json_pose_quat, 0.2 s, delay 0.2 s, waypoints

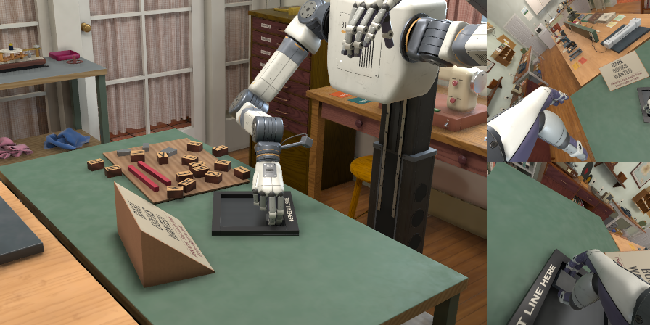R 479 80 23, 0 -1 -100, 58 82 0, 31, tips 15 23 124, 23 69 125, 6 69 125, -10 42 56, -22 42 51. L 478 347 500, 0 0 -100, -100 0 0, 96, tips 15 12 123, 21 -106 124, 4 -106 125, -13 -107 122, -28 -104 102. Base. Camera 1408 1172 744, -56 -74 -37, -80 60 1
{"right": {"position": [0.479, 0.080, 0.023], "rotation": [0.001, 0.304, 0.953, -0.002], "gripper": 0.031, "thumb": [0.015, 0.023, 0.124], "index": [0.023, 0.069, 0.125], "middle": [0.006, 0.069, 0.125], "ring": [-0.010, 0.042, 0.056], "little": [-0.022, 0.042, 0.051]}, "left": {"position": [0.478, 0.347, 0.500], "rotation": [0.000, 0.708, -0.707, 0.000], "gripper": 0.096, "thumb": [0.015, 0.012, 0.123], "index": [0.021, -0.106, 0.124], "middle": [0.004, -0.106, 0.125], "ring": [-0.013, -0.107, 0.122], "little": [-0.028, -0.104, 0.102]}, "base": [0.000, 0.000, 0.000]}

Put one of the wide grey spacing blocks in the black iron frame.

{"right": {"position": [0.479, 0.080, 0.020], "rotation": [0.003, 0.300, 0.954, 0.000], "gripper": 0.038, "thumb": [0.015, 0.019, 0.124], "index": [0.024, 0.073, 0.125], "middle": [0.007, 0.073, 0.125]}, "left": {"position": [0.478, 0.346, 0.499]}}
